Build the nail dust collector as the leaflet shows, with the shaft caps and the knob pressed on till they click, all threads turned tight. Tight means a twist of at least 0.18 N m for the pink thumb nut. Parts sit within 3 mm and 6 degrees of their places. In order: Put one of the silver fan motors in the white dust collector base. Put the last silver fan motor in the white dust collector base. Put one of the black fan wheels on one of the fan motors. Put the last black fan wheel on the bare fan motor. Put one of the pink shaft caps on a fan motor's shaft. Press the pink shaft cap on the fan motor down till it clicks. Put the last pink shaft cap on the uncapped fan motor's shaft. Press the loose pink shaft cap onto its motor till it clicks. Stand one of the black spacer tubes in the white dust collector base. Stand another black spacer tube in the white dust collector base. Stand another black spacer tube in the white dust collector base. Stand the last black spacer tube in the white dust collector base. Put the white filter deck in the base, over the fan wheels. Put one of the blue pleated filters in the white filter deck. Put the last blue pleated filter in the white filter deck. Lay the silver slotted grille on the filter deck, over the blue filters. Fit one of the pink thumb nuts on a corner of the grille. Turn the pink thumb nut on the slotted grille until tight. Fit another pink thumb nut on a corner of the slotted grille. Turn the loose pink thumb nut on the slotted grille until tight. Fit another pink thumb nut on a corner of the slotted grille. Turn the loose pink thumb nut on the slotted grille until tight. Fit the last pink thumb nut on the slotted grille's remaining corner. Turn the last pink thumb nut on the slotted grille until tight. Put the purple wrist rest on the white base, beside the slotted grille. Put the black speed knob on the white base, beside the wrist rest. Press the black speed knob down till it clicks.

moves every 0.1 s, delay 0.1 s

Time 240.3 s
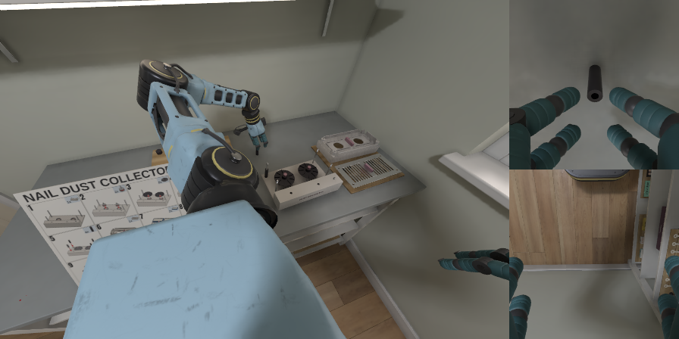C549 R586576253500600500470500595112t519434631i519566631m481566631r481434631e586532177 L505629403521597508465500594023t518520631i519481631m481480631r481520631e449542346 E572549

hold
hold
hold
hold
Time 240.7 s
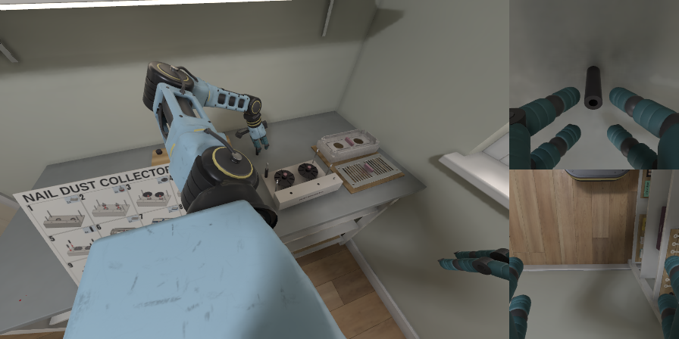C549 R586576253500600500470500595112t519434631i519566631m481566631r481434631e586532176 L506633403521597508465500594023t518520631i519481631m481480631r481520631e450543347 E572549

Lt500494500i500504501m500505500r500494500
hold
Lt500494500i500504500m500505500
Lt500494500i500506500m500505500r500494500
Lt500494500i500506500m500505500r500494500
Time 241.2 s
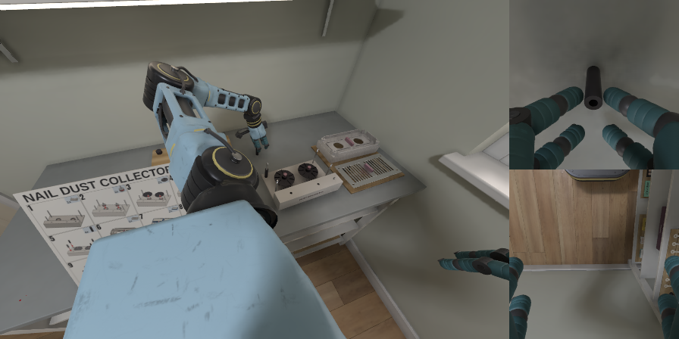C549 R586576253500600500470500595112t519434631i519566631m481566631r481434631e586532176 L507633403521597508465500594014t518515631i519484631m481485631r481515631e450543347 E572549

Lt500494500m500505500r500494500
Lt500499499i500500499m500505500r500494500
Lt500500499m500505500r500494500
L500500499m500505500
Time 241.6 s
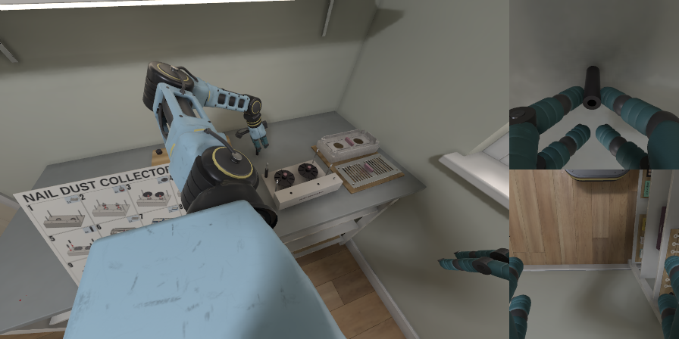C549 R586576253500600500470500595112t519434631i519566631m481566631r481434631e586532177 L507633403521597508465500594010t518511632i519485632m481490631r481509631e450543347 E572549

Lt500496499i500505499m500502499r500498499
Lt500492497i500510497m500507496r500493496
Lt500489496i500516495m500512494r500488493
Lt500489495i500517493m500513493r500486492
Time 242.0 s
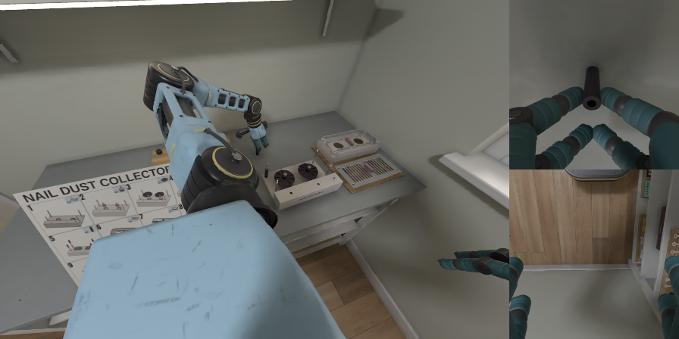C549 R586576253500600500470500595112t519434631i519566631m481566631r481434631e586532176 L507633403521597508465500594009t518511631i519485632m481492631r481506631e450543347 E572549

Li500517493r500487493
hold
hold
L500487498
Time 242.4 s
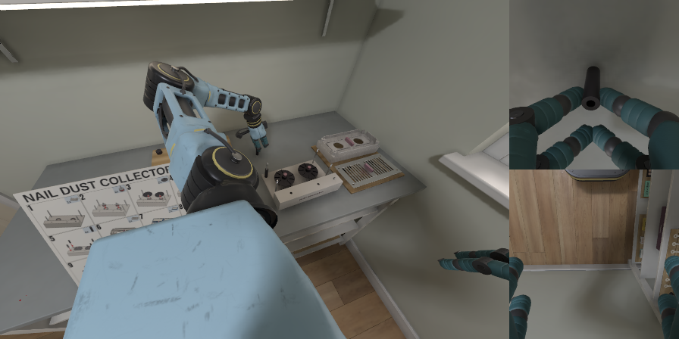C549 R586576253500600500470500595112t519434631i519566631m481566631r481434631e586532176 L507633403521597508465500594007t518510631i519486632m481493630r481504630e450543347 E572549

L502476498
L512468495500501500500
L524466492
L537465488499503500500
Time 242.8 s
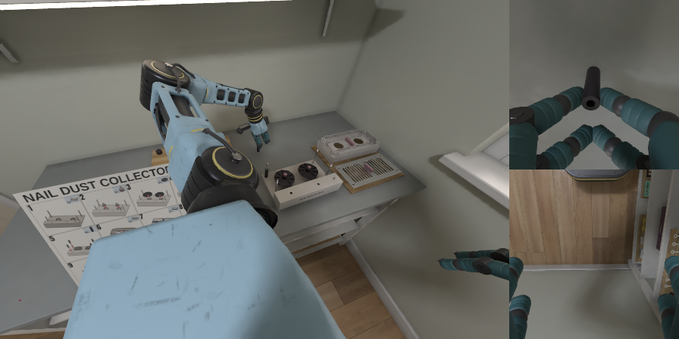C549 R586576253500600500470500595112t519434631i519566631m481566631r481434631e586532176 L509626402522597508465500594007t518510631i519486632m481493630r481504630e449542346 E572549

L546464487499504500500
L551464485499504500500
L552464485499504499500
L553465484500505499500
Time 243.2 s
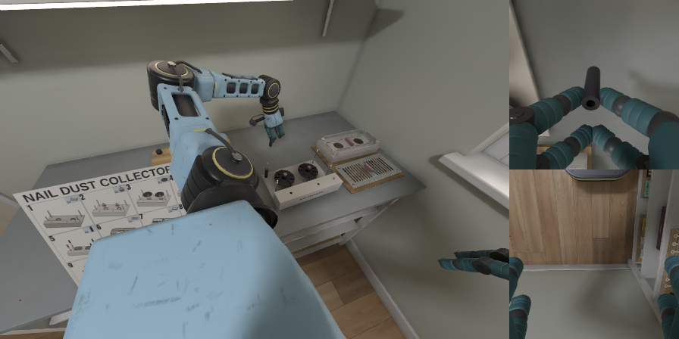C549 R586576253500600500470500595112t519434631i519566631m481566631r481434631e586532177 L524614398521597507469500595007t518510631i519486632m481493630r481504630e452542348 E572549

L553465484500505499500
L554467483500505499500
L556470483499505499500
L557475483499505500500
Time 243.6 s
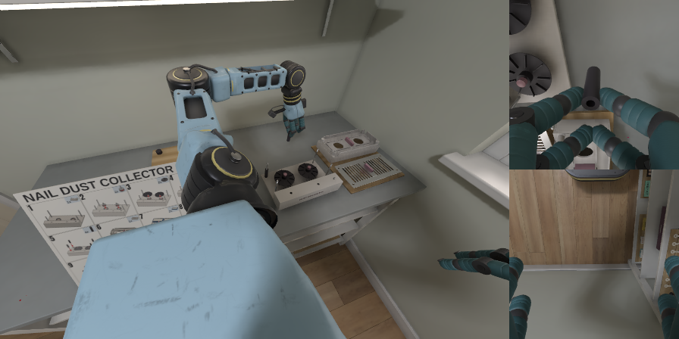C549 R586576253500600500470500595112t519434631i519566631m481566631r481434631e586532177 L542603393522597505475501597007t518510631i519486632m481493630r481504630e461547352 E572549

L559482482499504500500
L558494483500504500500
L554505484500504499500
L541514487500504499500
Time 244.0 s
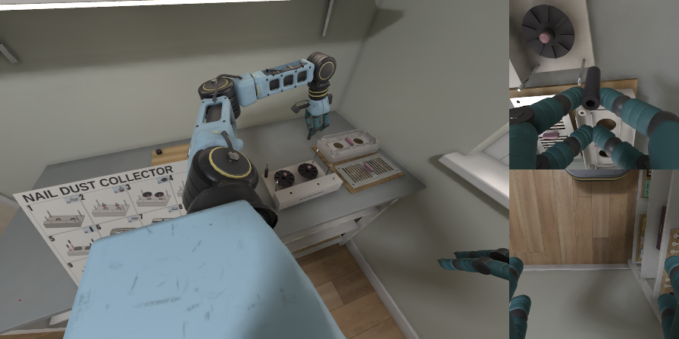C549 R586576253500600500470500595112t519434631i519566631m481566631r481434631e586532176 L563599387522598502480502598007t518510631i519486632m481493630r481504630e480556357 E572549

L528518491
L514514495
hold
hold
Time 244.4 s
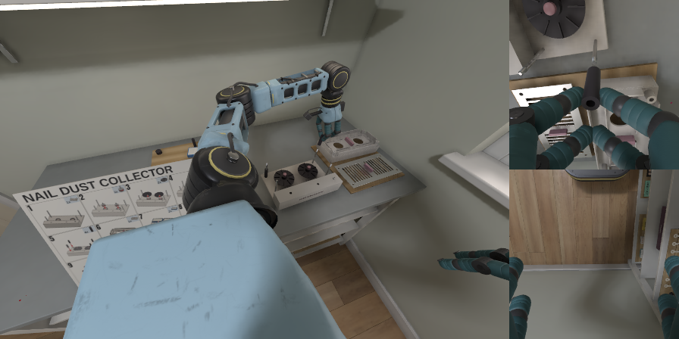C549 R585576253500600500470500595112t519434631i519566631m481566631r481434631e586532176 L570604386523597501482503598007t518510631i519486632m481493630r481504630e486559357 E572549

hold
hold
L499503499
L499507499499500500500
L499510499
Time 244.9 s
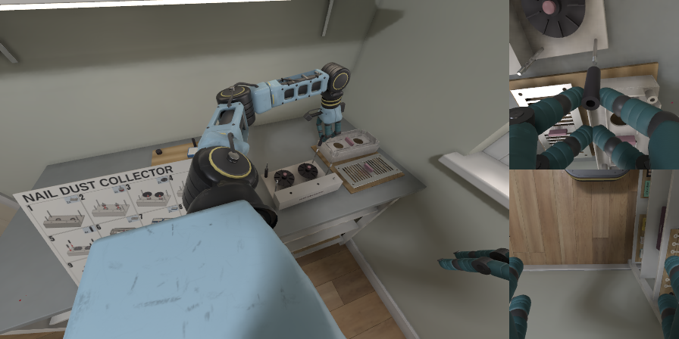C549 R586576253500600500470500595112t519434631i519566631m481566631r481434631e586532177 L570604386523597502482502598007t518510631i519486632m481493630r481504630e486559357 E572549

L499510499
L499508499
L499507499t500491497
L499507499
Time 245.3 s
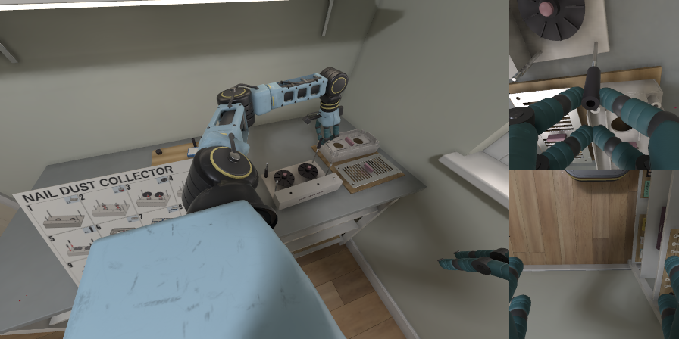C549 R586576253500600500470500595112t519434631i519566631m481566631r481434631e586532176 L570608386523597501482503598007t518510631i519486632m481493630r481504630e486560357 E572549

L499507498
hold
hold
L499500499
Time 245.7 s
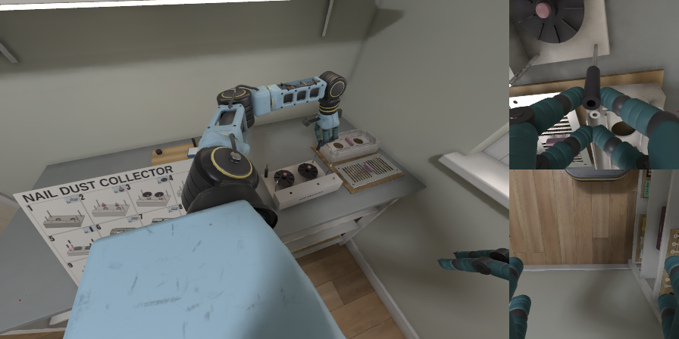C549 R586576253500600500470500595112t519434631i519566631m481566631r481434631e586532176 L570610386523597501482503598008t518510631i519486632m481493630r481504630e486560357 E572549

hold
hold
L499505499500500499500
L499512499
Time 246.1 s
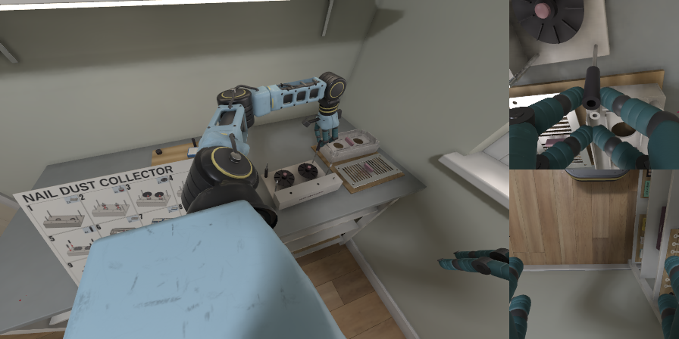C549 R586576253500600500470500595112t519434631i519566631m481566631r481434631e586532176 L570610386523597501482503598008t518510631i519486632m481493630r481504630e486560357 E572549

L499521499
L499526499
L499529499
L499530499501500499500
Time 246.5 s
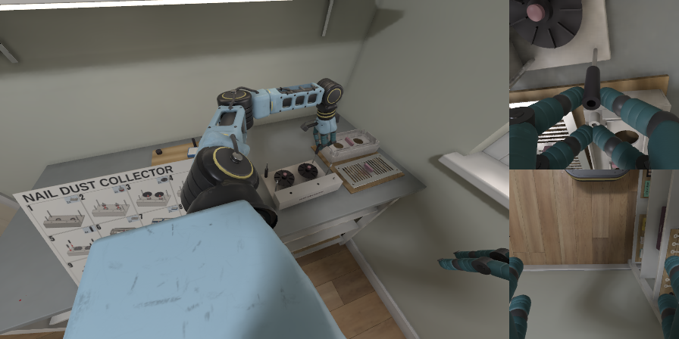C549 R586576253500600500470500595112t519434631i519566631m481566631r481434631e586532177 L570616386523597500482504598008t518510631i519486632m481493630r481504630e486561357 E572549

L499529499
L499527499
L499521499
L500515499
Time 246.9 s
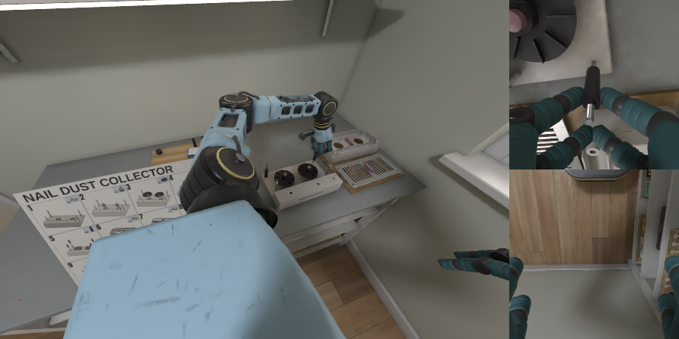C549 R586576253500600500470500595112t519434631i519566631m481566631r481434631e586532177 L570627386524597501483503598008t518510631i519486632m481493630r481504630e486564356 E572549

hold
hold
hold
hold
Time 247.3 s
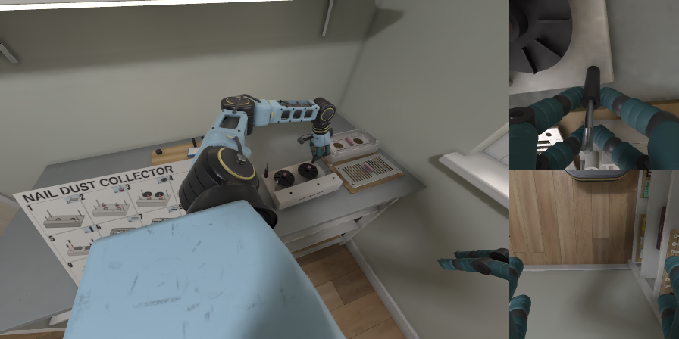C549 R586576253500600500470500595112t519434631i519566631m481566631r481434631e586532177 L570630386524597501482503598008t518510631i519486632m481493630r481505630e487565356 E572549

Lt500495498i500509497m500506497r500494497
Lt500499500i500499500m500501500r500501500
Lt500502500i500498500m500498500r500502500
Lt500504500i500496500m500496500r500504500
L499500498t500509499i500492499m500491500r500511500
Li500493499m500491500e502496501
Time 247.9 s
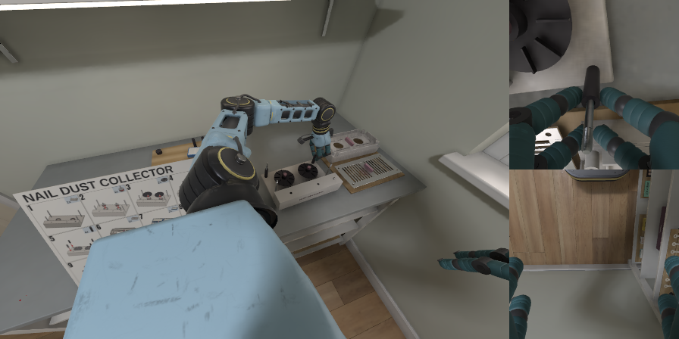C549 R586576253500600500470500595112t519434631i519566631m481566631r481434631e586532177 L570630386524597501483503598014t518513631i519483632m481491630r481508631e487565356 E572549

Lt500505500i500498500
Li500502499m500496500r500505500
L499491499i500504500
L499478499
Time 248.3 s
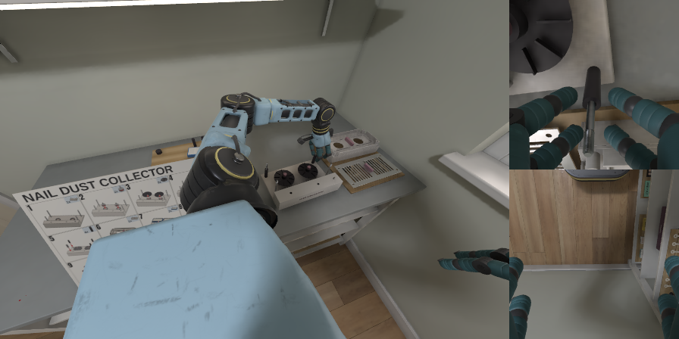C549 R586576253500600500470500595112t519434631i519566631m481566631r481434631e586532177 L570630386524597501483503598024t518519631i519479631m481483631r481517631e487564356 E572549

L499465499m500499500
L498456499
L493457501500499501500
L484464506501496501500
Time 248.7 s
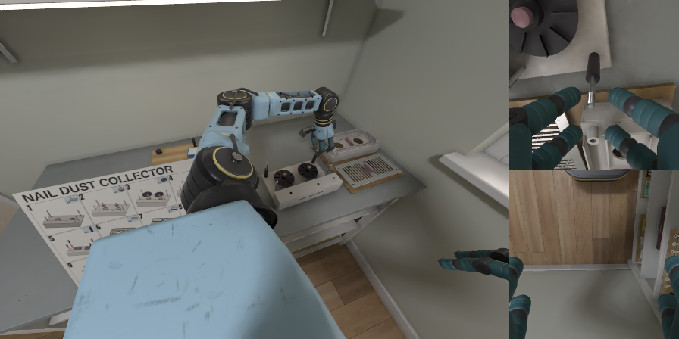C549 R586576253500600500470500595112t519434631i519566631m481566631r481434631e586532177 L570618386524597502482503598021t518519631i519482631m481482631r481518631e485560357 E572549

L472479513501493501500
L461494519502490500500
L457505521502489500500
L459511519502490501500
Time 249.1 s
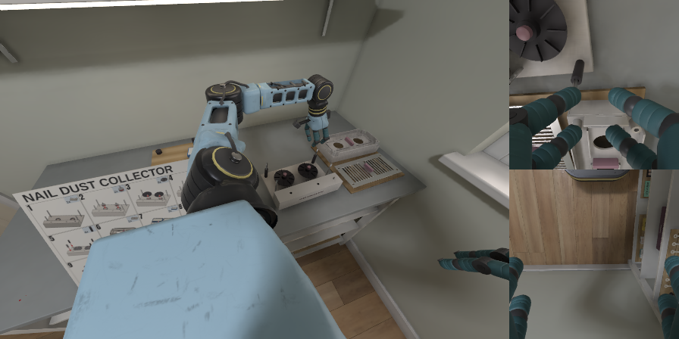C549 R586576253500600500470500595112t519434631i519566631m481566631r481434631e586532177 L561613391524597505474501597021t518519631i519482631m481482631r481518631e479557357 E572549

L470510513501493501500
L482506507
hold
hold
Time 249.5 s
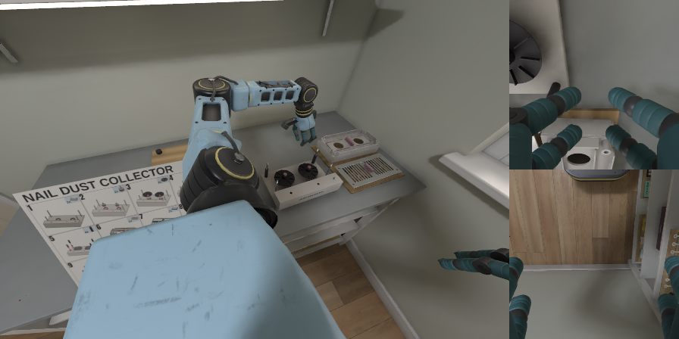C549 R586576253500600500470500595112t519434631i519566631m481566631r481434631e586532176 L552616395522597508467500594021t518519631i519482631m481482631r481518631e472554356 E572549

hold
hold
B496500500
B483501500
B468502501
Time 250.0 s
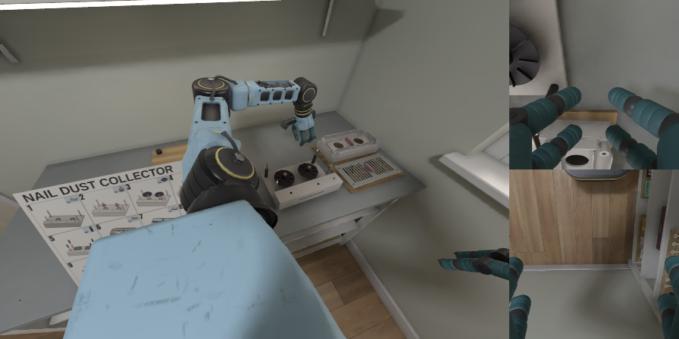C549 R586576252500600500470500595112t519434631i519566631m481566631r481434631e585532176 L551617395522597508467500594021t518519631i519482631m481482631r481518631e471553356 E572549

B460503501
B463503501
B474502501
hold
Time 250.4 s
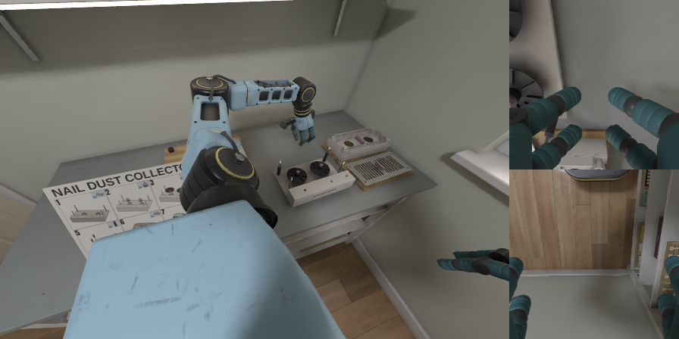C549 R585575252501600500470500595112t519434631i519566631m481566631r481434631e588532177 L551616396523597508467500594021t518519631i519482631m481482631r481518631e472553356 E572549

L509503500
hold
hold
hold
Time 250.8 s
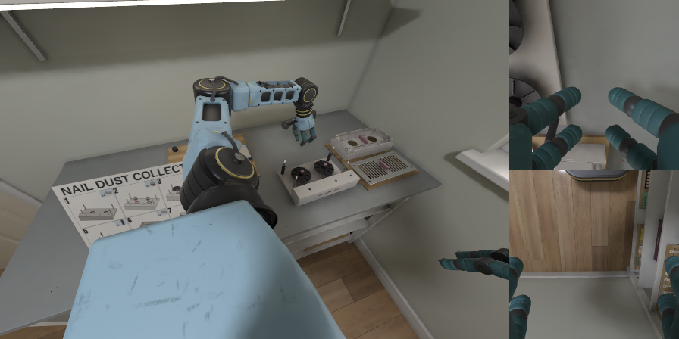C549 R586576252499600500470500595112t519434631i519566631m481566631r481434631e585532176 L551617395522597508467500594021t518519631i519482631m481482631r481518631e471554355 E572549

hold
hold
hold
hold
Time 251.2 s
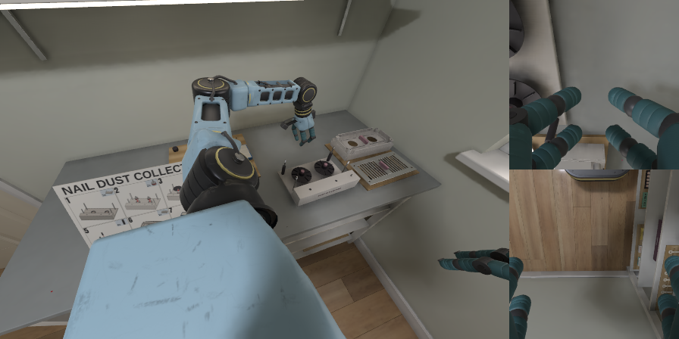C549 R586576253500600500470500595112t519434631i519566631m481566631r481434631e587532177 L552616396522597508467500594021t518519631i519482631m481482631r481518631e472553356 E572549

hold
hold
hold
hold
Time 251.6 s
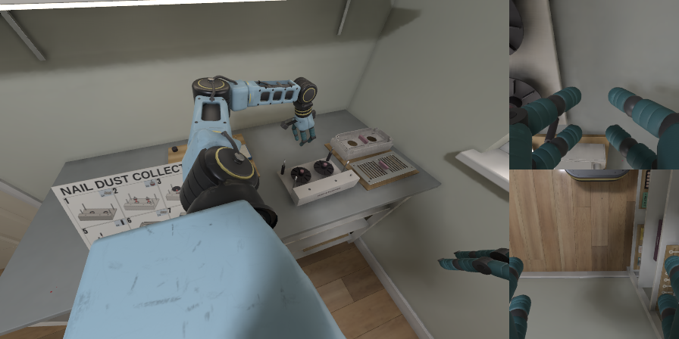C549 R586576253500600500470500595112t519434631i519566631m481566631r481434631e586532176 L551616395522597508467500594021t518519631i519482631m481482631r481518631e471553356 E572549

L487498504500499500500t500501500i500499500m500499500r500501500
L473496509500498500500
L455495514500493500500
L444494517500487500500i500499500
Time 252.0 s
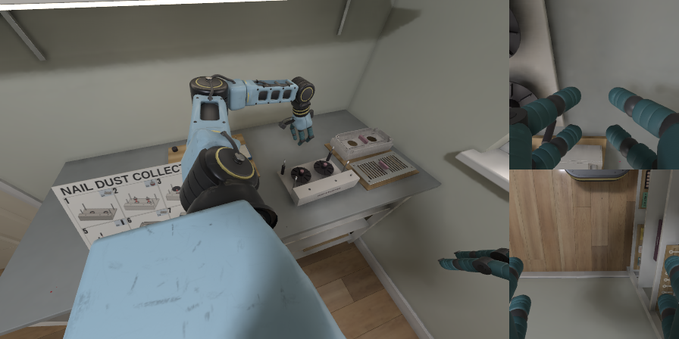C549 R586576253500600500470500595112t519434631i519566631m481566631r481434631e586532176 L548616397522597508466500594022t518520631i519481631m481481631r481519631e469552355 E572549

L437495517500483500500
L435496516500481500500
L434497515500481501500
L433497515500481501500
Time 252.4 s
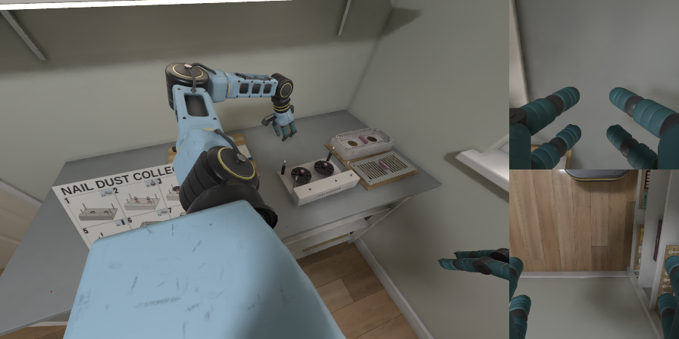C549 R586576253500600500470500595112t519434631i519566631m481566631r481434631e586532176 L529615403521597512451500587023t518520631i519480631m481481631r481519631e458544351 E572549

L433497515500481501500
L433498516500481500500
L434500517500481500500
L434502517499481500500
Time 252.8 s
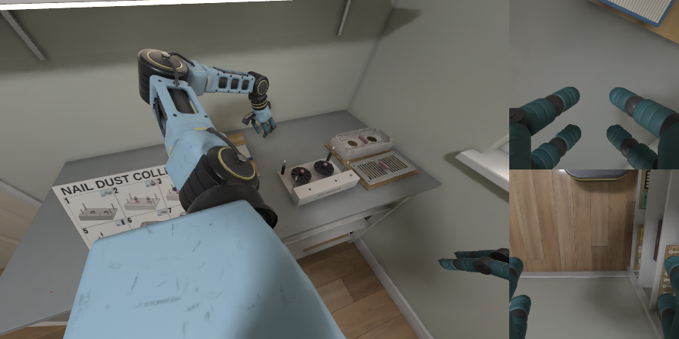C549 R586576253500600500470500595112t519434631i519566631m481566631r481434631e586532177 L505615409517597516431500573023t518520631i519480631m481481631r481519631e448536344 E572549

L434504517499481501500
L434506517500481501500
L434507517500481501500
L435508516500481501500
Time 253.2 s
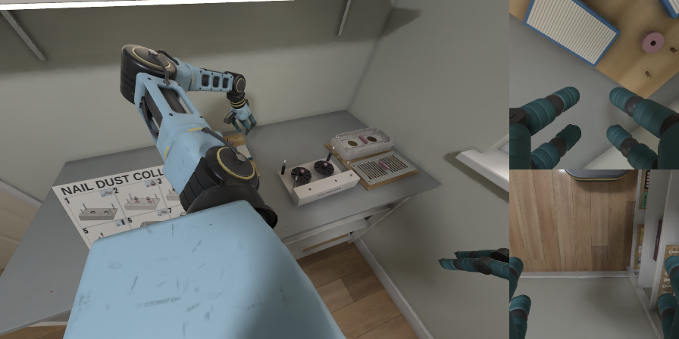C549 R586576253500600500470500595112t519434631i519566631m481566631r481434631e586532176 L483616416513597519417501556023t518520631i519480631m481481631r481519631e444535340 E572549

L435510516500481501500
L438511515500482501500
L448513512
L461513509501493500500
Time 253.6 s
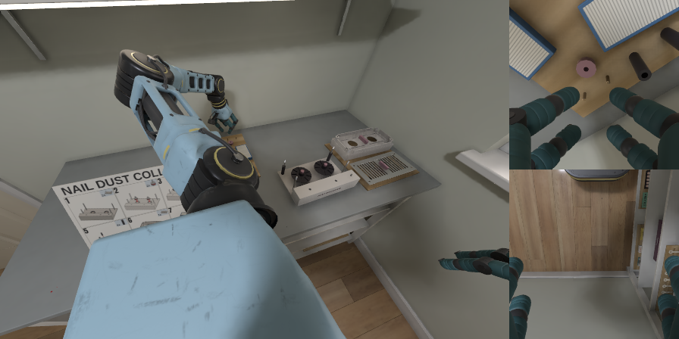C549 R586576253500600500470500595112t519434631i519566631m481566631r481434631e586532177 L465619421509597520408501540023t518520631i519480631m481481631r481519631e443537340 E572549

L477509505
L489504502501499501500
hold
hold
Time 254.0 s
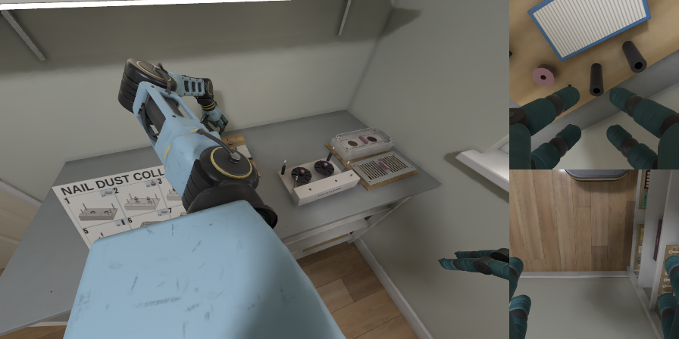C549 R586576252500600500470500595112t519434631i519566631m481566631r481434631e587532176 L455623424508597521406500534023t518520631i519480631m481481631r481519631e443540341 E572549

hold
hold
L501507503
L503515507
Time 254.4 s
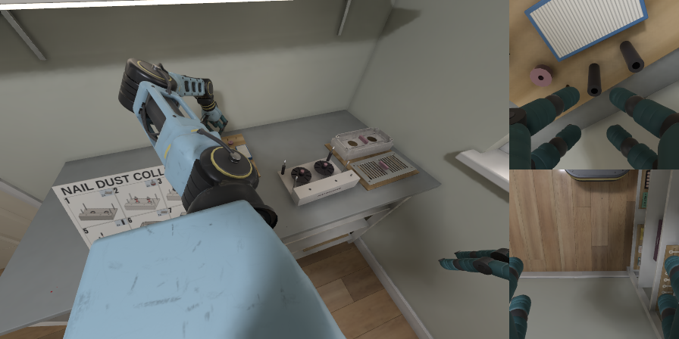C549 R586576253500600500470500595112t519434631i519566631m481566631r481434631e586532177 L454624424507597522406500534023t518520631i519480631m481481631r481519631e443541341 E572549

L503520508
L502519505
L500513501
hold
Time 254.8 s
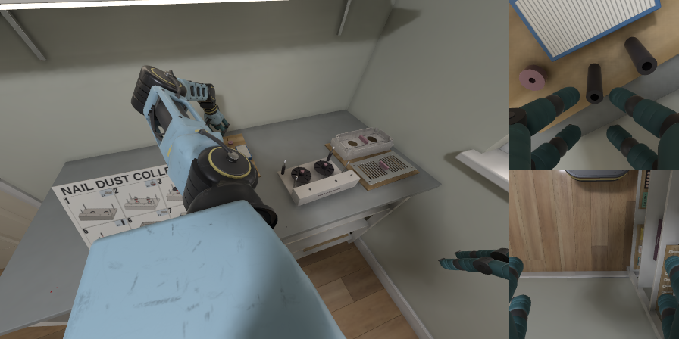C549 R586576252500600500470500595112t519434631i519566631m481566631r481434631e586532176 L455630426508597521406500534023t518520631i519480631m481481631r481519631e446544344 E572549

hold
hold
hold
hold
Lt500494500i500505500m500504500r500496500
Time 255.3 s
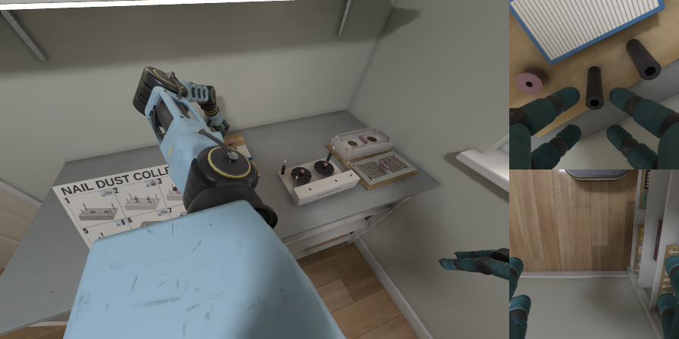C549 R586576253500600500470500595112t519434631i519566631m481566631r481434631e586532176 L455631426507597522406500534023t518520631i519480631m481481631r481519631e446545344 E572549

hold
Lt500494500i500505500
Lt500494500i500505500m500504501r500496501
Lt500494500i500505500m500504501r500496501
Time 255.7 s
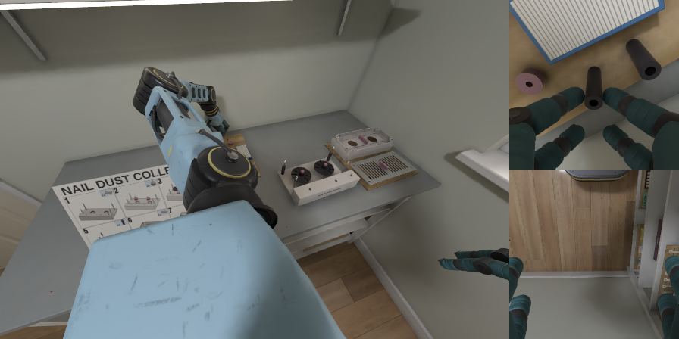C549 R586576252500600500470500595112t519434631i519566631m481566631r481434631e586532176 L455631426507597522406500534013t518514631i519485631m481484631r481516631e446545344 E572549

Lt500496500i500503500m500504500r500495500
Lt500500499i500500499m500506500r500494500
Lm500506500r500494500
Li500501499r500494500
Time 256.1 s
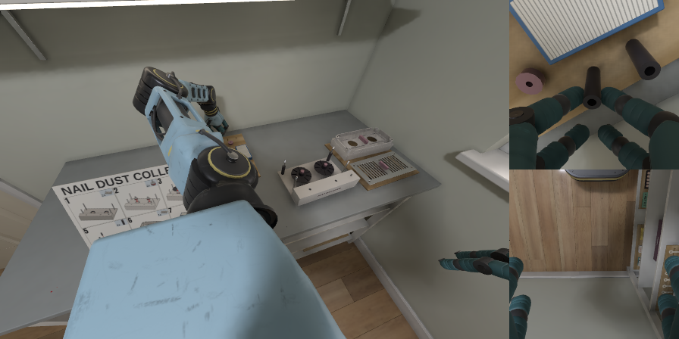C549 R586576253500600500470500595112t519434631i519566631m481566631r481434631e586532176 L455631426507597521406500534011t518512632i519485632m481489631r481510631e446545344 E572549

Lm500506500r500495500
Lt500496499i500506499m500504498r500496498
Lt500493497i500511496m500509495r500492495
Lt500495498i500507497m500505496r500495496
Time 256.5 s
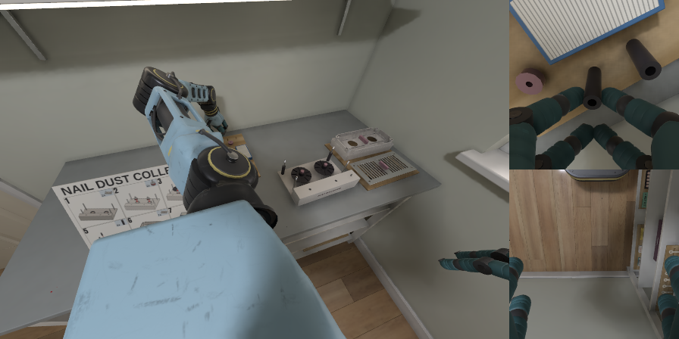C549 R586576252500600500470500595112t519434631i519566631m481566631r481434631e586532176 L455631426507597522406500534009t518512631i519486631m481494631r481506631e446545344 E572549

Lt500495498i500507497m500505497r500494497
Lm500505498
Lt500495499i500508498m500506498
Li500508497
Lt500494498i500509497r500493497
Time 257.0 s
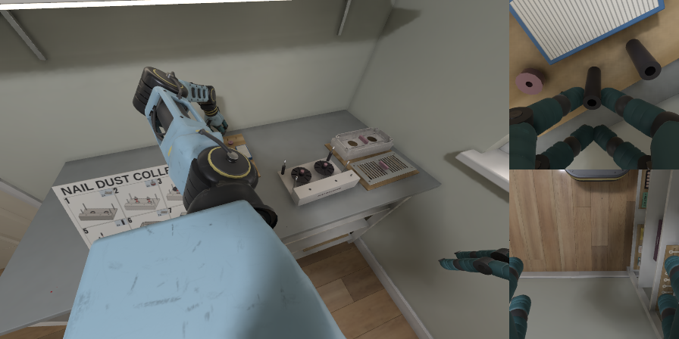C549 R586576252500600500470500595112t519434631i519566631m481566631r481434631e586532176 L455631426507597522406500534009t518511631i519486631m481494630r481506630e446545344 E572549

L500497499m500507497
L500486499
L502474497i500510497
L511466490500499500500t500494498r500492497
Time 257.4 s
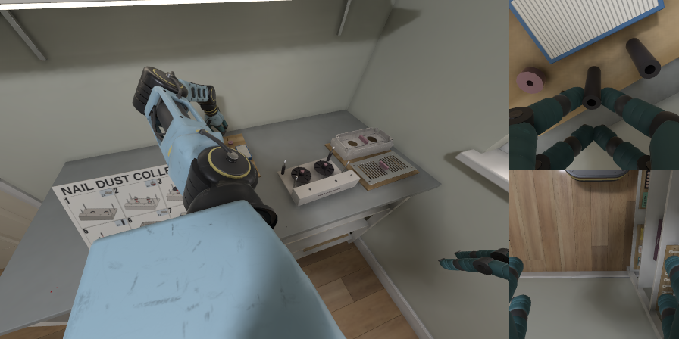C549 R586576252500600500470500595112t519434631i519566631m481566631r481434631e586532176 L455630426507597521406500534009t518511631i519486631m481494630r481506630e446545344 E572549

L523464483500498500500i500511496m500509496r500491496
L536464477500496499500t500492497i500513495m500510495r500490495
L546465473500493499500i500514494m500511494r500489494
L553467471499492499500t500490496i500515493m500513493r500487493
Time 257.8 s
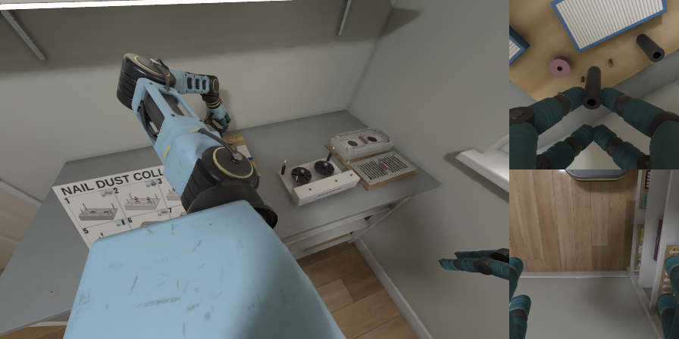C549 R586576252500600500470500595112t519434631i519566631m481566631r481434631e587532176 L462619422507597522405499532008t518511631i519486631m481494630r481506630e443537340 E572549

L557471470499491499500
L558475468499491499500
L559479466499490499500
L557482463499490498500
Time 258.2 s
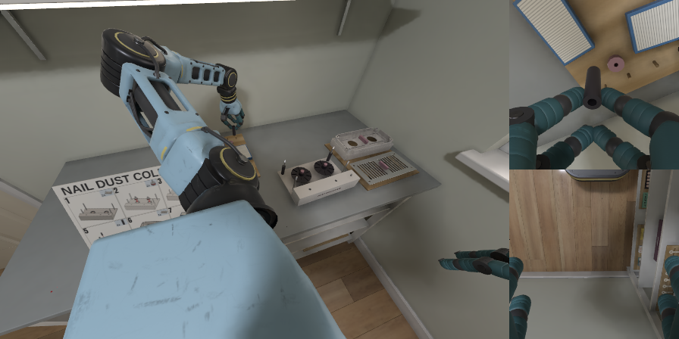C549 R586576253500600500470500595112t519434631i519566631m481566631r481434631e586532177 L479609413505597522403500522008t518511631i519487631m481494630r481505630e443528337 E572549

L556485459499490498500
L554488456499490498500
L553490453499490499500
L550492450499490499500
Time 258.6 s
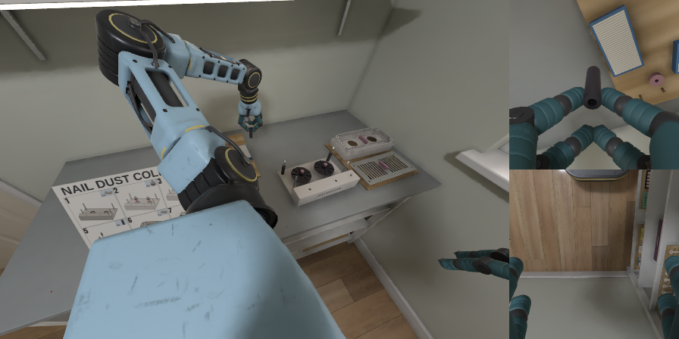C549 R586576253500600500470500595112t519434631i519566631m481566631r481434631e586532177 L498603401503597522401501511008t518511631i519487631m481494630r481505630e446522336 E572549

L548493448499491499500
L546495446499491498500
L544496444499490498500e516497509
L542498442499490498500
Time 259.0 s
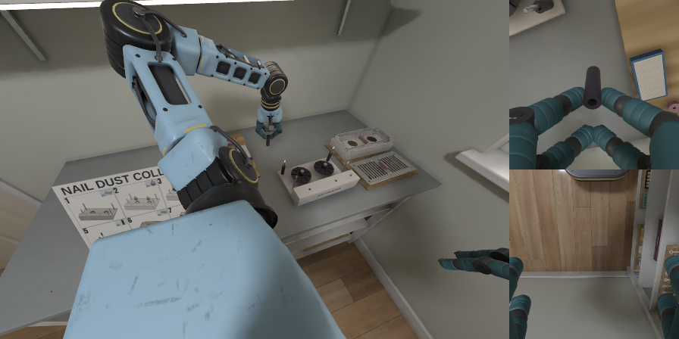C549 R586576253500600500470500595112t519434631i519566631m481566631r481434631e586532177 L514601384501597522400501500008t518511631i519487631m481494630r481505630e450520338 E572549

L540499441499490499500
L538501441499491499500
L535503442499491499500
L528506451
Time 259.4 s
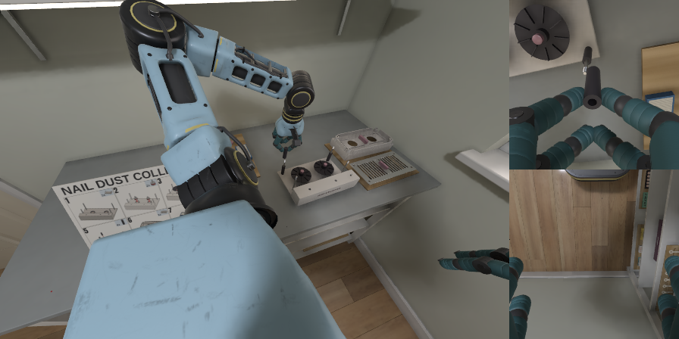C549 R586576253500600500470500595112t519434631i519566631m481566631r481434631e586532177 L528601366499597522401502489008t518511631i519487631m481494630r481505630e457520342 E572549

L520509462499496498500
L512507476
L505504488
hold
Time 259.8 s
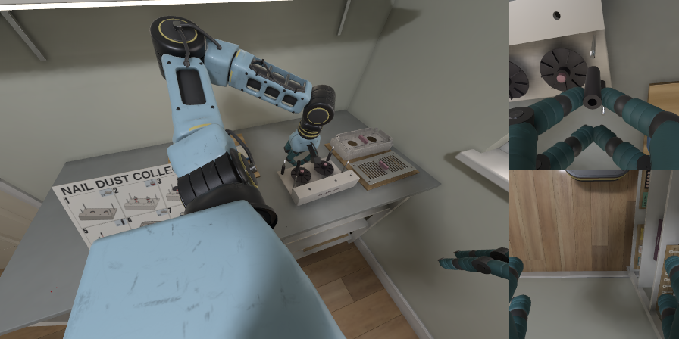C549 R586576253500600500470500595112t519434631i519566631m481566631r481434631e586532177 L535603352499598522401503483008t518511631i519487631m481494630r481505630e463526348 E572549

hold
hold
L500504499500500501500
L500508499
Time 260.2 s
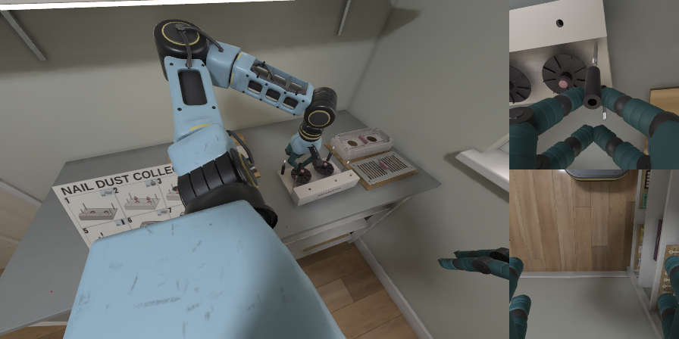C549 R586576253500600500470500595112t519434631i519566631m481566631r481434631e586532177 L536604351500598521402503483008t518511631i519487631m481494630r481505630e463527348 E572549

L500510499
L499509499500500501500
L499508499
L499508499
